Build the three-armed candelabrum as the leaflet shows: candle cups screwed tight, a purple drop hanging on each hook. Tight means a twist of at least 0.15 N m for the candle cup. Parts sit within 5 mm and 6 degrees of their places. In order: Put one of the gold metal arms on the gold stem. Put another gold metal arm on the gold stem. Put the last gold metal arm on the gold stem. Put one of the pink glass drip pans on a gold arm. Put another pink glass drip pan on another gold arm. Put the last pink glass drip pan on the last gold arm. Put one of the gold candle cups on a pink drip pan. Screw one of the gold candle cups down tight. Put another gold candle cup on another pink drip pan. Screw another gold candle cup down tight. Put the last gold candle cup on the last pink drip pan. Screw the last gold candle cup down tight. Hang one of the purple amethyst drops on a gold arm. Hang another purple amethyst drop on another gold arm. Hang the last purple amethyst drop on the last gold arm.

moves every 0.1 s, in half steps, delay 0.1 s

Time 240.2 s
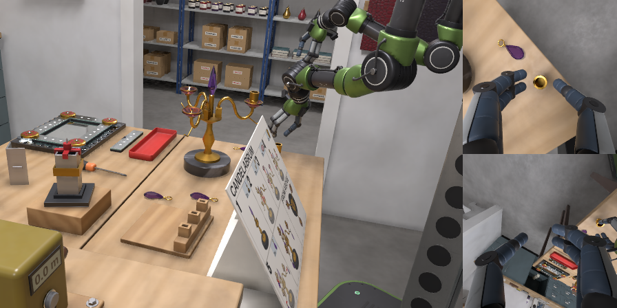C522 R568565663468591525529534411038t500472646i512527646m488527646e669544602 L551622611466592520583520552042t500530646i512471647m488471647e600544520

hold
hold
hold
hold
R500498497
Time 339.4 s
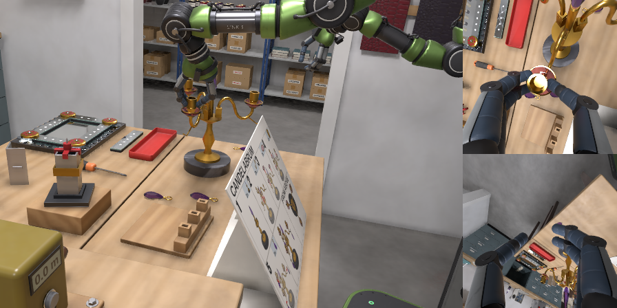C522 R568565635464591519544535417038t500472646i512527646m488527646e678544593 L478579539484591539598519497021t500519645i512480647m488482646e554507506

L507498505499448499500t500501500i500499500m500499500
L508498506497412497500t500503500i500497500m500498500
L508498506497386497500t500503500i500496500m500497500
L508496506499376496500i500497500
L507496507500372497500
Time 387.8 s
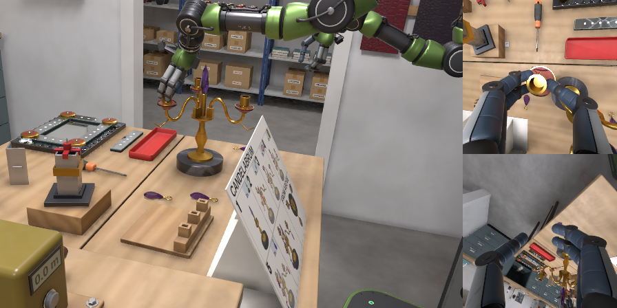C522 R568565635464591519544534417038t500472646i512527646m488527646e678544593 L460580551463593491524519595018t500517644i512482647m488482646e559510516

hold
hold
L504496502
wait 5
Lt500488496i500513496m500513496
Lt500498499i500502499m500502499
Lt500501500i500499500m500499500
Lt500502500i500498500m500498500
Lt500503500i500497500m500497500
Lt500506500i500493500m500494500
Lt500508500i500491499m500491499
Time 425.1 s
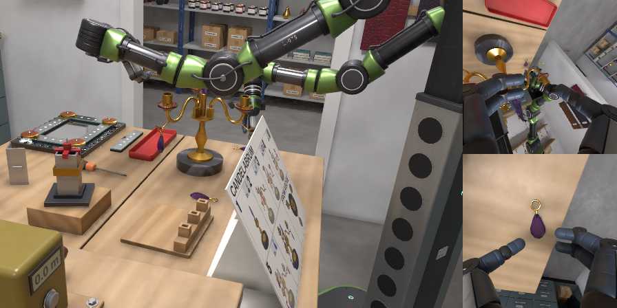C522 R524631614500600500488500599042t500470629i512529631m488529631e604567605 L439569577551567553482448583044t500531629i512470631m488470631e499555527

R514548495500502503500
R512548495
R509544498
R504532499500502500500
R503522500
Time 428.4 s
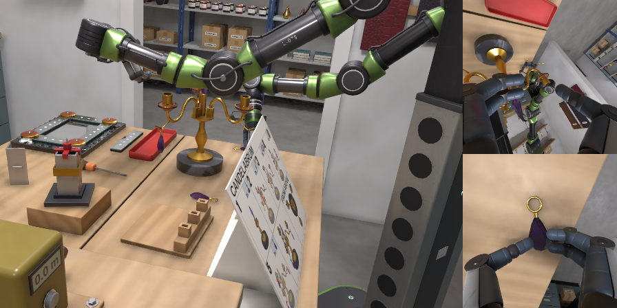C522 R525642613500600500490500599019t500482629i512518630m488518630e604568605 L439569577551567553482448583044t500531629i512470631m488470631e499555527

R504474496501500501500
R505454493500500503500
R507440483498502507500
R511426458496506517500
R521424425496512528500i500495498m500495498
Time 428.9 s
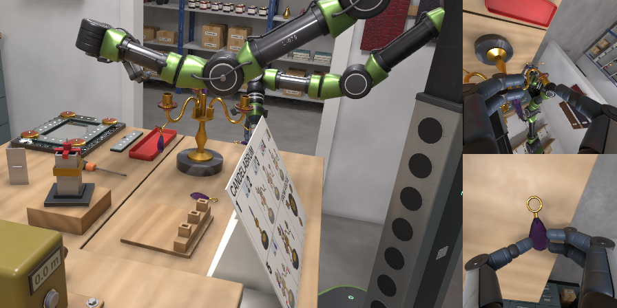C522 R526633611496600499491500600019t500482629i512518630m488519630e609572603 L439569577552567553482448583044t500531629i512470631m488470631e499555527

R529432391494518541500t500505498
R537442367492520545500m500494498
R540444356491520543500
R542440355490520536500i500494497
R544436358488518535500
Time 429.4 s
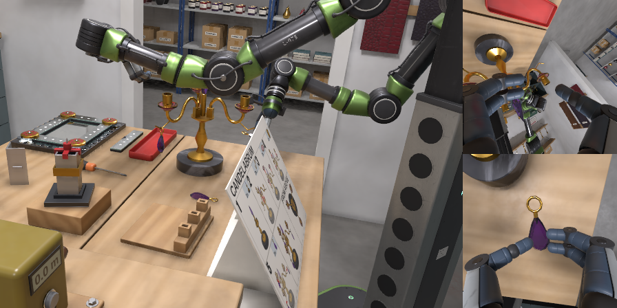C522 R531620585468595497504504600019t500482629i512517630m488518631e633587590 L440569576552567553482447583044t500531629i512470631m488470631e499555527

R549434360485518537500
R553434361483516544500
R550438367485516549500
R530456393486514545500
R504476424490512536500
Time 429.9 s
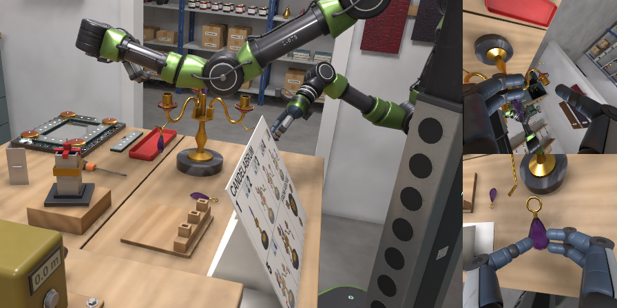C522 R540606555439579495513517598019t500482629i512517630m488518631e657593584 L440569576551567553483447583044t500531629i512470631m488470631e499555527

R491492460492506524500
hold
hold
hold
R504500499
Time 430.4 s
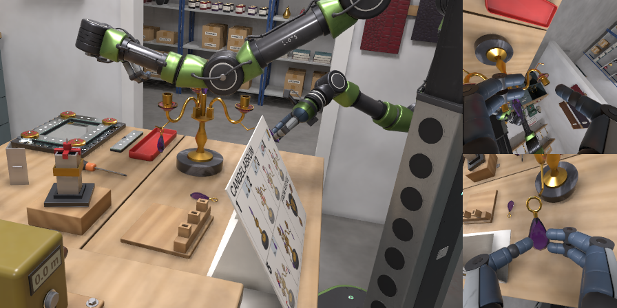C522 R538606552433574494514521597019t500482629i512517630m488518631e660593584 L439570577552567553482448583044t500531629i512470631m488470631e499555527

hold
hold
hold
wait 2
R496502501496500498500
R487508504493500495500
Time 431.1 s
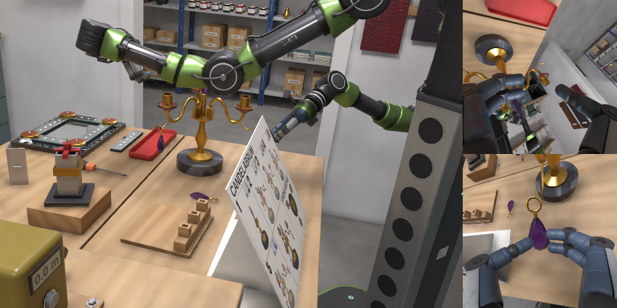C522 R538606552433574493514521597019t500482629i512517630m488518631e660593584 L439569577551567553482448583044t500531629i512470631m488470631e499555527

R480512507492498497500
R475516509493498498500
R475514509494496503500
R478514509495494507500
R483514508495492510500
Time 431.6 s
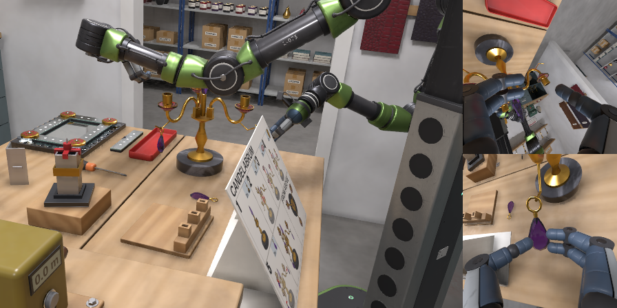C522 R533609553434574489512526596019t500482629i512517630m488518631e656593584 L439569577551567553482448583044t500531629i512470631m488470631e499555527

R483514508494492514500
R484514506493490517500
R487514506493488519500
R490512507493486522500
R491512505494486524500
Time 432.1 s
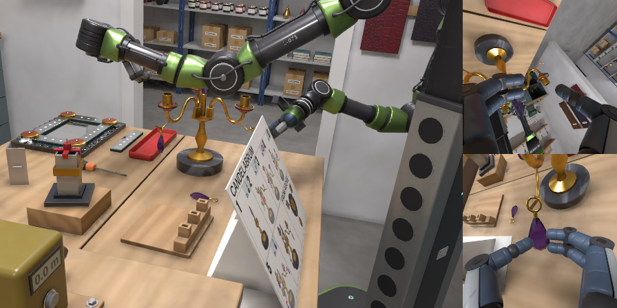C522 R529612554428566480502531595019t500482629i512517630m488518631e656593585 L439569577551567553482448583044t500531629i512470631m488470631e499555527

R493510504495488521500
R496508504496492517500
hold
R501502501500498506500
hold
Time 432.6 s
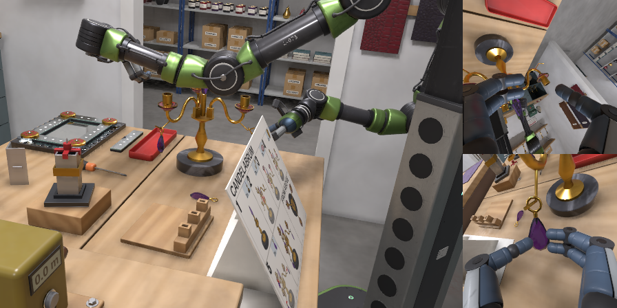C522 R527614555422556473492533594019t500482629i512517630m488518631e656593585 L439569577551567553482448583044t500531629i512470631m488470631e499555527

hold
hold
Rt500504499i500496498m500496498
Rt500501499i500499499m500498499
Rt500499500i500501500m500501500
Rt500498500i500502500m500502500
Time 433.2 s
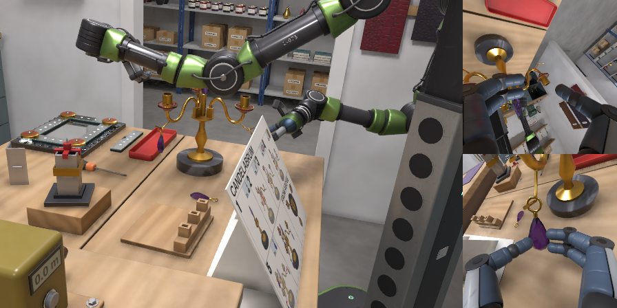C522 R527614555421556473492533594020t500481629i512518630m488518631e656593585 L439569577551567553482448583044t500531629i512470631m488470631e499555527

Rt500497500i500504500m500504500
Rt500494500i500507500m500506500
Rt500489500i500511500m500510500
hold
Rm500506500
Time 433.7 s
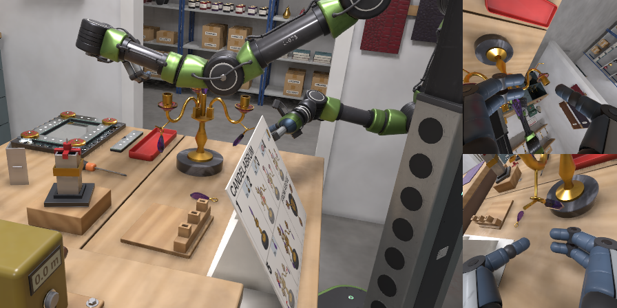C522 R527614555421556473492533594036t500473629i512526631m488526631e656593585 L439569577551567553482448583044t500531629i512470631m488470631e499555527

hold
hold
R504498499
hold
hold
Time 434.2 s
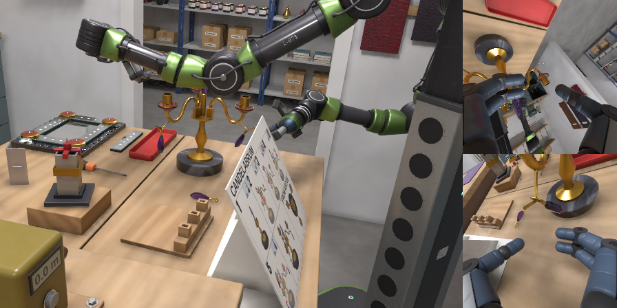C522 R527614555421556473492533594044t500469629i512530631m488530631e656593585 L439569577551567553482448583044t500531629i512470631m488470631e499555527

R506498500
R510494502
R517490504
R528480507
R538474512
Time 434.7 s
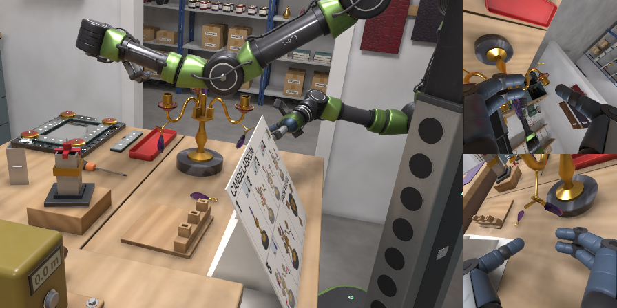C522 R529613556422556473492533594044t500469629i512530631m488530631e659593585 L439569577551567553482448583044t500531629i512470631m488470631e499555527

R542468514
R540472512
R528480507
hold
hold
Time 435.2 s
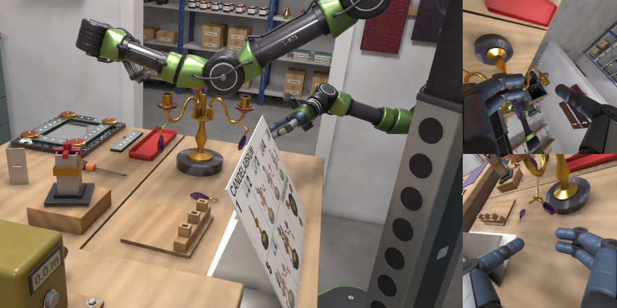C522 R536608558422556473492533594044t500469629i512530631m488530631e664594585 L440569577551567553482448583044t500531629i512470631m488470631e499555527

hold
hold
R503498500
hold
hold
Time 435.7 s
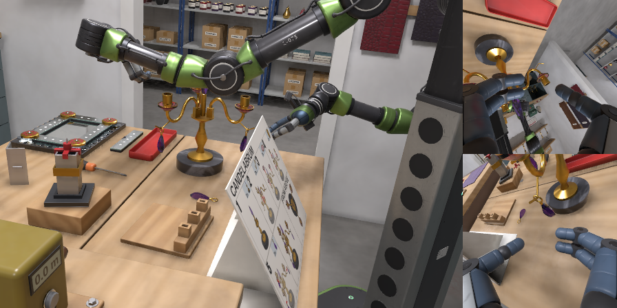C522 R536608558422556473492533594044t500469629i512530631m488530631e664594585 L439569577551567553482448583044t500531629i512470631m488470631e499555527

hold
hold
hold
hold
hold
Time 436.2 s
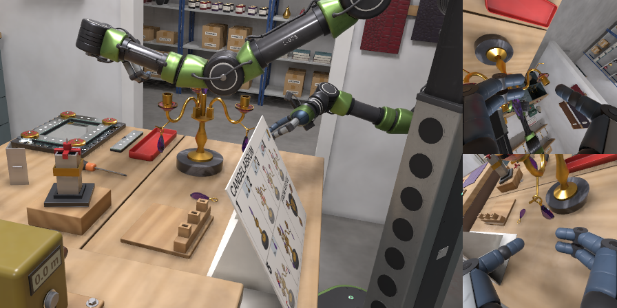C522 R536608558422556473492533594044t500469629i512530631m488530631e664594585 L439569577551567553482448583044t500531629i512470631m488470631e499555527

hold
hold
hold
hold
hold
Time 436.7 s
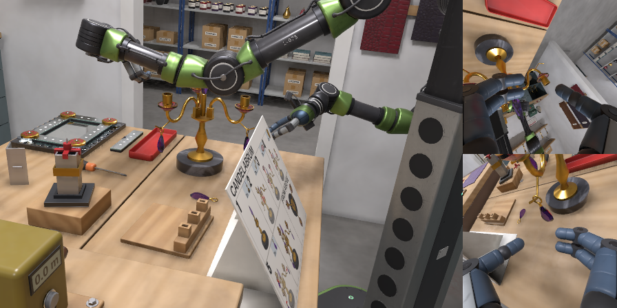C522 R536608558422556473492533594044t500469629i512530631m488530631e664594585 L439569577551567553482448583044t500531629i512470631m488470631e499555527

hold
hold
hold
hold
hold
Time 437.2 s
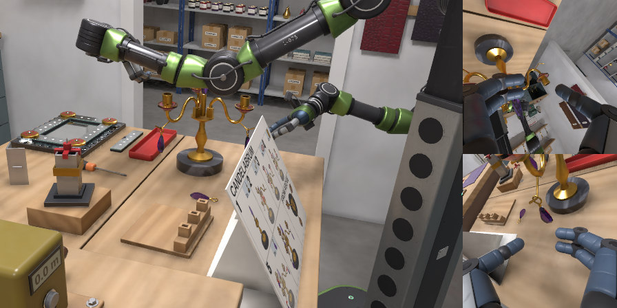C522 R536608558422556473492533594044t500469629i512530631m488530631e664594585 L439569577551567553482448583044t500531629i512470631m488470631e499555527

hold
hold
hold
hold
hold
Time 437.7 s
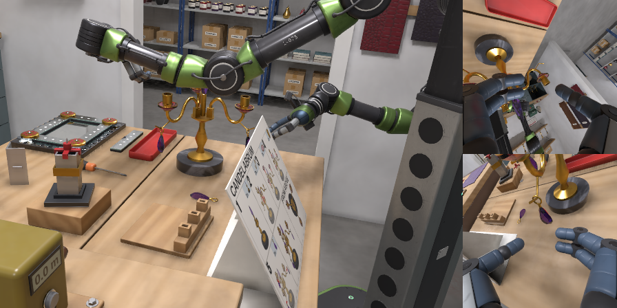C522 R536608558422556473492533594044t500469629i512530631m488530631e664594585 L439569577551567553482448583044t500531629i512470631m488470631e499555527

R507498502500500497500 L501490499496500517500t500499500i500501499m500501499
R512498505 L499478499494498535500
R521498508500502494500 L493462498490498558500i500501500m500501500
R526500511502504493500 L489452499486498571500
R529500511502504490500 L485442498481498581500
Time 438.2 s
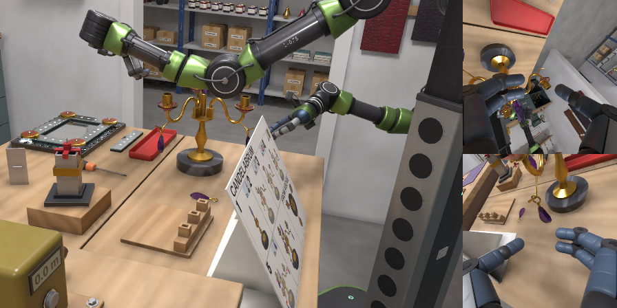C522 R538608559423558474493533594044t500469629i512530631m488530631e666594585 L438566576535579551493448585042t500530629i512471630m488471631e502559528

R529498511503504492500 L483440499480498585500
R528498513502504493500 L483440496479498584500
R528498513502504493500 L485444495476500584500
R528500513502504493500 L489450491473502581500
R528498513502504493500 L495458486467504580500
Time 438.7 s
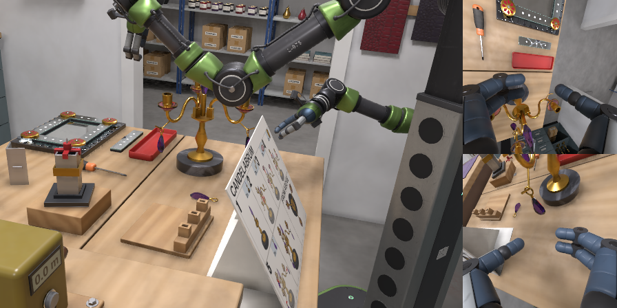C522 R543608562425563477497532595044t500469629i512530631m488530631e670593585 L432555575482591537519466592042t500530629i512471631m488471631e507564531

R529500514502504493500 L502466482463506579500
R529498514 L507474478458508576500
R530500513500502494500 L511482474454510571500
R528500513 L513488470450512570500
R528500513502502496500 L517494466446516565500
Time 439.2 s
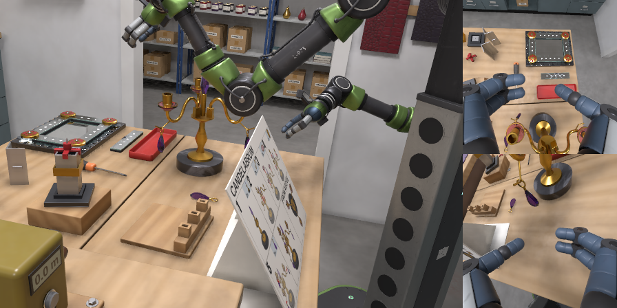C522 R549608565428566479501531595044t500469629i512530631m488530631e674593584 L431549571435575516532508594042t500530629i512471631m488471631e517573535

R528500513 L520498463442518561500
R529498514500502497500 L526504460438520556500
R529498514 L528508459433520552500
R527500516 L531512456429522547500
R526500514501500499500 L532514452427522541500
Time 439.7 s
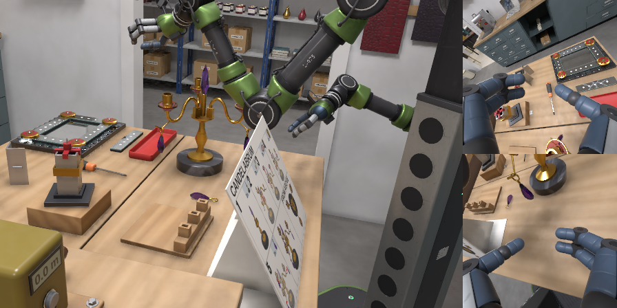C522 R555608568429567480503531595044t500469629i512530631m488530631e679593583 L435549561409541500529565571042t500530629i512471631m488471631e532582535

R526500514 L535518449424524536500
R528500513 L535522447422526530500
R529500514 L537524445421528523500
R529500514 L538526444420528518500
R529500514500502500500 L540526445419528514500
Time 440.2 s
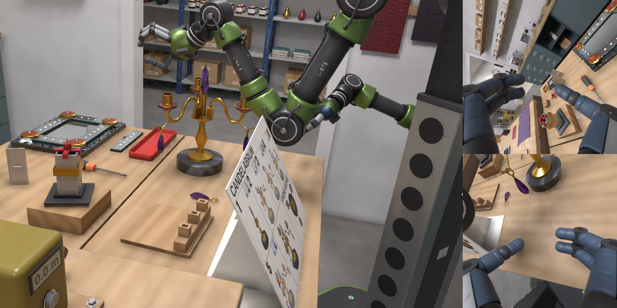C522 R560608571429568480503531595044t500469629i512530631m488530631e683592582 L441553551402522501521594525042t500530629i512471631m488471631e548589530

R527500516 L541528444419528508500
R526500514 L543530446418528501500
R526500514 L544532444418528496500
R528500513 L544536444418526490500
R528500513 L544536444420526486500
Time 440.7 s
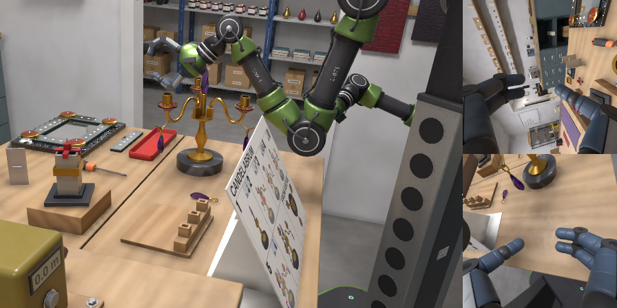C522 R565608574429568481504531595044t500469629i512530631m488530631e688591579 L450559540403521510517592464042t500530629i512471631m488471631e561592526

R529500514 L545540446420526480500
R529500514 L547542447422528476500
R527500516 L547546450424528469500
R526500514 L548552452426526462500
R526500514 L548558454430526455500
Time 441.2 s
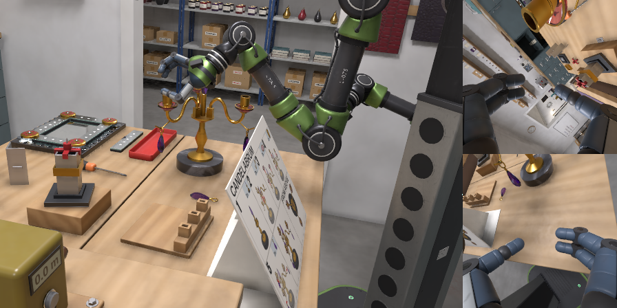C522 R571609578429568481504531595044t500469629i512530631m488530631e692590576 L460570528412546511516549414042t500530629i512471631m488471631e569593524

R526500514 L550566457433526450500
R526500514 L552576462439528444500
R528500513 L553586466445528439500
R529500514 L557598473457530434500
R529500514 L558612480466530429500
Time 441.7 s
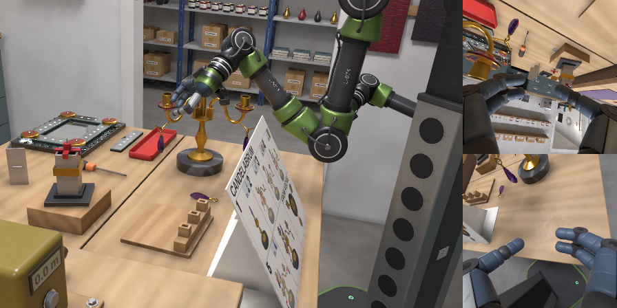C522 R576609580429568481504531595044t500469629i512530631m488530631e694588572 L470585520435576500508507401042t500530629i512471631m488471631e572593523

R528500513 L557626489477532427500
R528500513 L555636496487532426500
R526500514 L552644501495530429500
R526500514 L548644503499528436500
R523500511 L538626503503522452500
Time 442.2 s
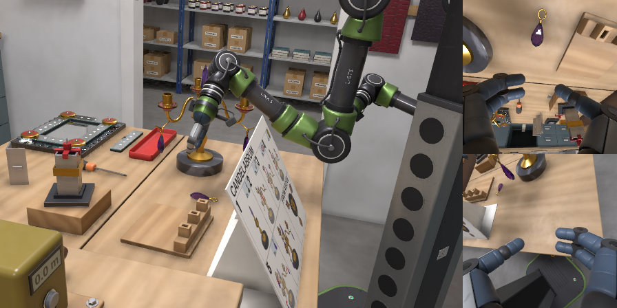C522 R582609583429568481503531595044t500469629i512530631m488530631e696587567 L482613519482598498484495401042t500530629i512471631m488471631e573594523

R518500508 L525598504502514469500
L514560501502508485500
R505500503 L506528500
hold
hold
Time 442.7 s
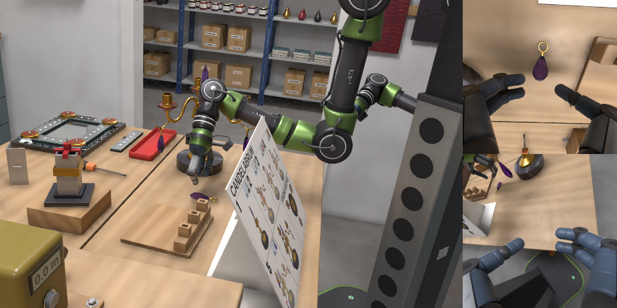C522 R584609585429568481504531595044t500469629i512530631m488530631e696587565 L487630519500600500475500403042t500530629i512471631m488471631e574594523

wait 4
L500500500
hold
hold
hold
L501512499
L501526499
L503542497500502500500
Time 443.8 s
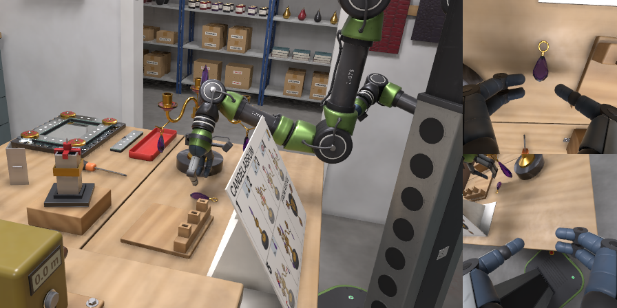C522 R584609585429568481504531595044t500469629i512530631m488530631e696587565 L486631519500600500475500403042t500530629i512471631m488471631e574594523

L503550497
L503550497
L503546497
L501534499
L501522499
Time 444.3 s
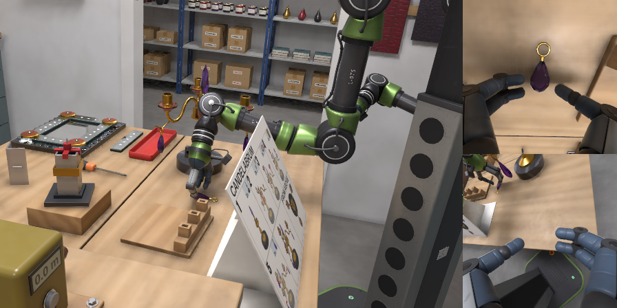C522 R584609585429568481504531595044t500469629i512530631m488530631e696587565 L487641519501600500474500403042t500530629i512471631m488471631e576594523

L500512500
L501508499
hold
hold
hold
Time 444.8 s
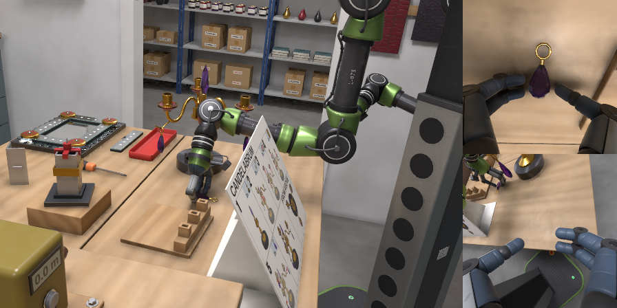C522 R584609585429568481504531595044t500469629i512530631m488530631e696587565 L487643519500600500474500403041t500530629i512471631m488471631e576594523

L501496501t500496501i500505500m500505500
L501492501
Lt500495501i500505500m500505500
R500500500 L501494499t500495500i500505500m500505500
L501496499t500494500i500505500m500505500
Lt500494500i500505500m500505500
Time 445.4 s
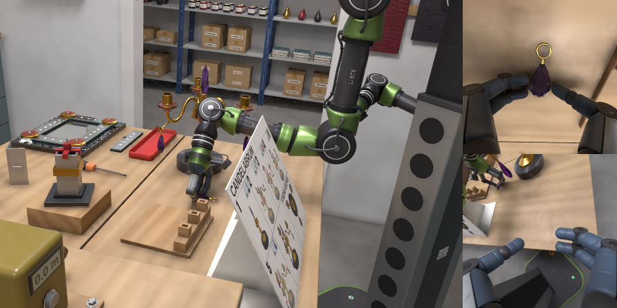C522 R584609585429568481504531595044t500469629i512530631m488530631e696587566 L487642519500600500474500403028t500523630i512478631m488478631e576594523

Lt500495500i500505500m500505500
Lt500494500i500505500m500505500
Lt500499500i500505500m500500499
Lt500497498i500502498m500502498
Lt500495496i500503497m500504497
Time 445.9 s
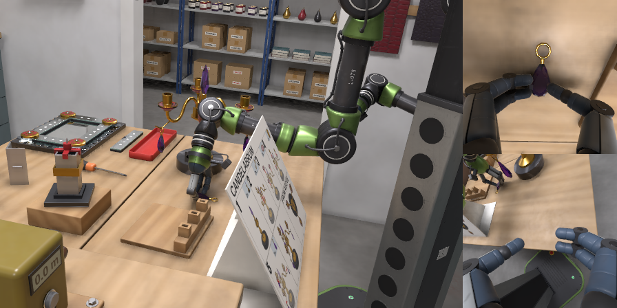C522 R584609585429568481504531595044t500469629i512530631m488530631e696587566 L487642519500600500474500403021t500519630i512482632m488481631e576594523

Lt500492495i500505496m500506497
L501498499m500506498
Lt500494497i500505498
L501496499
hold
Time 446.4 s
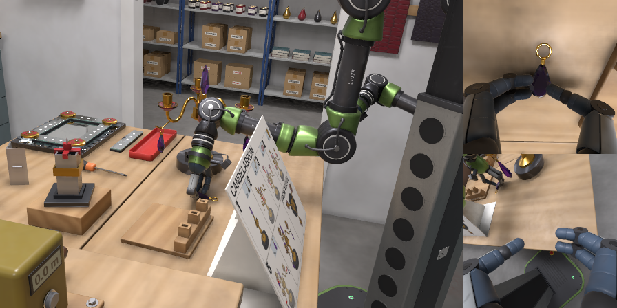C522 R584609585429568481504531595044t500469629i512530631m488530631e696587566 L487642519500600500474500403019t500517628i512482631m488481631e576594523

hold
hold
L500486500499502501500
L501470501
L501444501497504503500
L503422500494506503500
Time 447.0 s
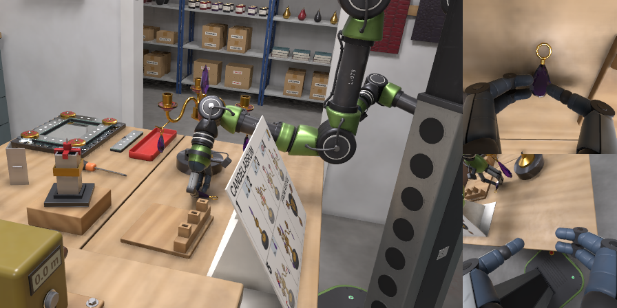C522 R584609585429568481504531595044t500469629i512530631m488530631e696587566 L487639519500600499473499404019t500517628i512482631m488481631e576594523

L503396500490510504500
L503378500484516506500
L501366501480520507500
L503362500475522509500
L505360503471524510500
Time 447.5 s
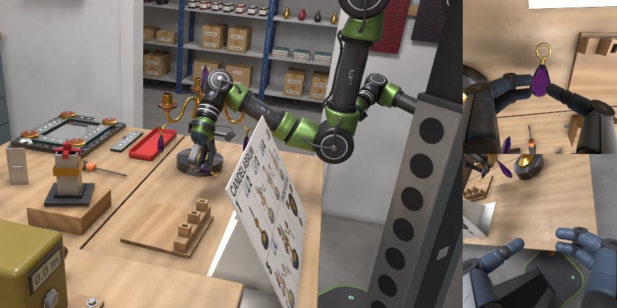C522 R584609585429568481504531595044t500469629i512530631m488530631e696587566 L487616519495599490464489407019t500517628i512482631m488481631e574594523

L507360507468526510500t500495498i500506496m500506497
L508362517466528509500
L510366529466530509500
L516374548465530512500
L521382565467530514500
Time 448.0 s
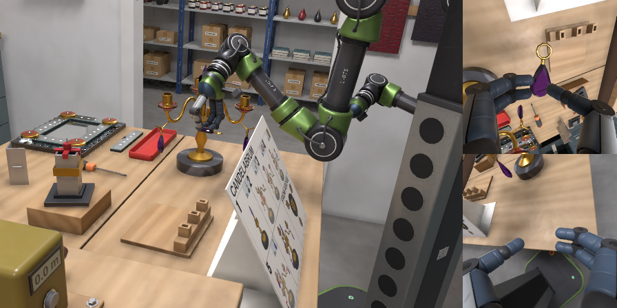C522 R584609585429568481504531595044t500469629i512530631m488530631e696587566 L488587522484594470449466421019t500518629i512483630m488481630e568593526

L527396584470530514500
L530410599474530516500
L534430612476528516500
L535446622481528517500
L536462629483526518500
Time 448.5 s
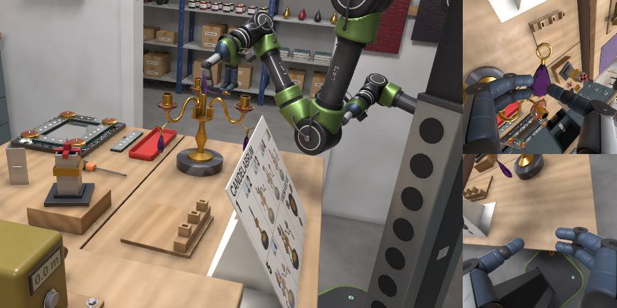C522 R584609585429568481504531595044t500469629i512530631m488530631e696587566 L493567543464582456439443444019t500518629i512483630m488481630e565592533

L537472634486524518500
L537484634489522518500
L535492635491520516500
L531500636491520514500
L525506639492520510500
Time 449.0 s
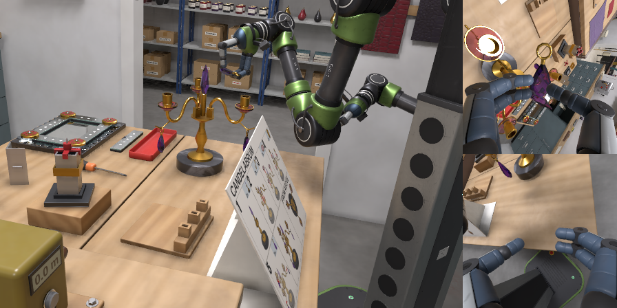C522 R584609585429568481504531595044t500469629i512530631m488530631e696587566 L500563568448573456439432458019t500518629i512483630m488481630e566591543

L515514640491520505500
L505522638490518501500
L494532634489518494500
L482542629489518488500
L467554621488516478500
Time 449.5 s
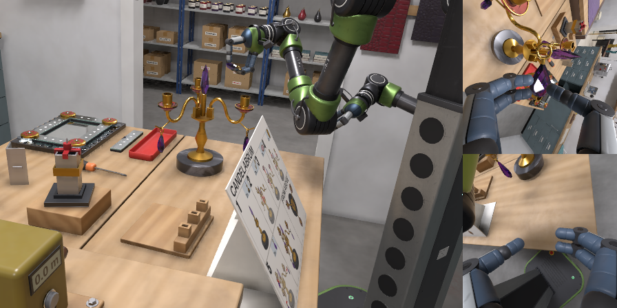C522 R584609585429568481504531595044t500469629i512530631m488530631e696587566 L501567599442569457435429473019t500518629i512483630m488481630e565586557

L453564612489514470500
L438574599489512461500
L427580587490512456500
L417588572491510451500
L412592563493510447500
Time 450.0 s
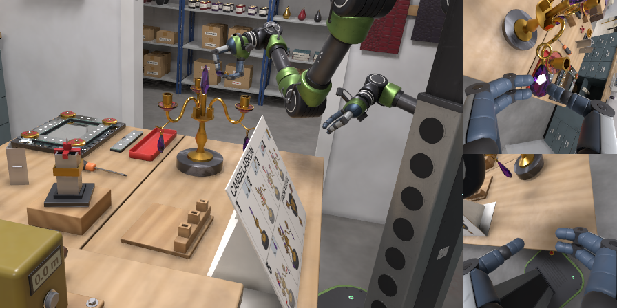C522 R584609585429568481504531595044t500469629i512530631m488530631e696587566 L491581619455577455419444484019t500518629i512483630m488481630e556577572

L409598552494510446500
L413598541496510447500
L432588518498508456500
L455572498500506467500
L477546489
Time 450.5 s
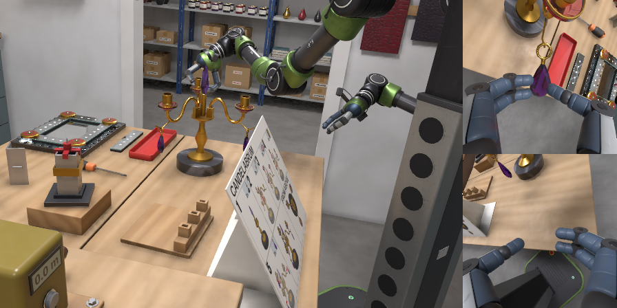C522 R584609585429568481504531595044t500469629i512530631m488530631e696586566 L474601628484586452403477492019t500518629i512483630m488481630e542566581

L491522490
hold
Lt500495499
hold
hold
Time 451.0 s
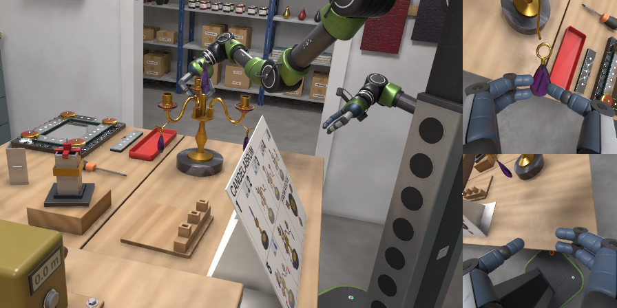C522 R584609585429568481504531595044t500469629i512530631m488530631e696586566 L472604627486587453402480493019t500518629i512483630m488482630e541566580

L503504492499502501500
L505508485
L508512476497502503500
L508512474497502503500
L507514472496502504500
